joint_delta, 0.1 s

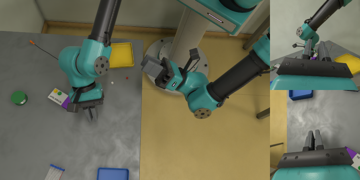R joints -15 73 45 14 38 137, 875 47 865, 37 55 -75, 73 -67 -13, 7. L joints 9 53 94 106 87 -10, 672 98 994, 41 -81 41, -65 -58 -49, 22. Camera 962 254 1533, -34 -22 -91, -64 77 5

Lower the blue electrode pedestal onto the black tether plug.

R517455545631539425493 L492499496507491483500
